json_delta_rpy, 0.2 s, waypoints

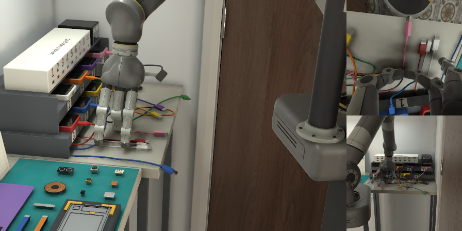R 263 514 867, -14 8 -99, -95 26 16, 0, tips 0 -12 159, 30 95 176, 0 7 161, -30 94 177. Base. Camera -944 607 1415, 90 -17 -39, -17 -99 4

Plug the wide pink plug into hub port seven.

{"arm": {"position": {"x": 0.0, "y": -0.3, "z": 0.0}, "rotation": {"roll": -0.1, "pitch": 0.1, "yaw": -0.3}, "thumb": {"thumb_x": 0.0, "thumb_y": 8.0, "thumb_z": -7.0}, "index": {"index_x": 0.0, "index_y": 8.0, "index_z": -4.0}, "middle": {"middle_x": 0.0, "middle_y": -15.0, "middle_z": -12.0}, "ring": {"ring_x": 0.0, "ring_y": 8.0, "ring_z": -4.0}}, "base": {"forward": 0.0, "left": 0.2, "turn_left": 0.0}}
